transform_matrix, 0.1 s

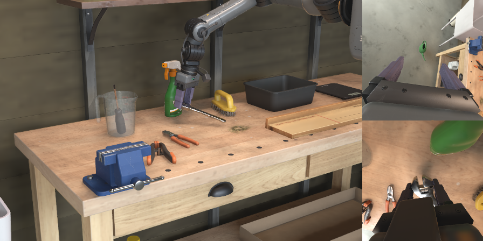R 321 -697 81, 14 -14 -98, -91 -42 -7, 53. L 410 349 364, 56 -15 -81, 3 -98 20, 94. Base. Camera 1374 958 653, -51 -80 -31, -84 54 0
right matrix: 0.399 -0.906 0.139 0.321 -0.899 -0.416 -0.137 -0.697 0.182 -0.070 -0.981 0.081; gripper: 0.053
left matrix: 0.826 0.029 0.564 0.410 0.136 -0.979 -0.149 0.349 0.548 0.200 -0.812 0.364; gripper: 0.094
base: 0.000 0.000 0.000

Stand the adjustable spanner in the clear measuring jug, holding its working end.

right matrix: 0.391 -0.891 0.231 0.341 -0.863 -0.442 -0.245 -0.703 0.321 -0.103 -0.942 0.105; gripper: 0.043
left matrix: 0.825 0.029 0.564 0.410 0.136 -0.979 -0.149 0.349 0.548 0.200 -0.812 0.364
